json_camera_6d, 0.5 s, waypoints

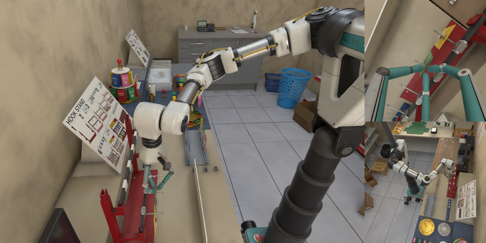R -94 231 742, -2 84 55, -99 4 -10, 10, tips 0 -11 199, 8 8 200, -9 7 200. Base. Camera 760, 0 -83 -55
{"arm": {"position": [-0.094, 0.231, 0.742], "rotation": [0.104, 0.548, -0.830, -0.994, 0.042, -0.097], "gripper": 0.010, "thumb": [0.000, -0.011, 0.199], "index": [0.008, 0.008, 0.200], "middle": [-0.009, 0.007, 0.200]}, "base": [0.000, 0.000, 0.000]}

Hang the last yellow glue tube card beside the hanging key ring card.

{"arm": {"position": [-0.031, 0.121, 0.881], "rotation": [0.085, 0.547, -0.833, -0.996, 0.016, -0.091], "gripper": 0.031, "thumb": [0.000, -0.022, 0.199], "index": [0.019, 0.012, 0.200], "middle": [-0.020, 0.011, 0.200]}, "base": [0.000, 0.000, 0.000]}
